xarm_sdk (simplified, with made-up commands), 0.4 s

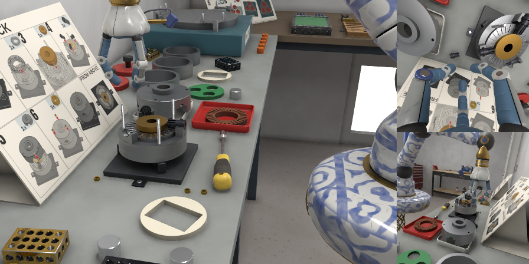R 607 -79 141, 0 1 -100, 15 99 1, 34, tips 0 -25 147, 22 13 147, -22 12 146. Base. Camera 264 733 426, 21 -88 -42, -97 -24 0
arm.set_servo_cartesian([607.2, -79.0, 141.4, 179.2, -0.3, 171.4])
arm.set_gripper_position(202)
arm.move_thumb(0.0, -24.6, 146.8)
arm.move_index(21.7, 12.5, 146.6)
arm.move_middle(-21.8, 12.1, 146.3)
base.move(0.0, 0.0, 0.0)

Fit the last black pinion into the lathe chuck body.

arm.set_servo_cartesian([636.8, -98.3, 73.6, 179.5, 0.3, 207.2])
arm.set_gripper_position(203)
arm.move_thumb(0.0, -24.1, 146.8)
arm.move_index(21.8, 12.6, 146.5)
arm.move_middle(-21.9, 12.1, 146.3)
base.move(0.0, 0.1, 0.0)
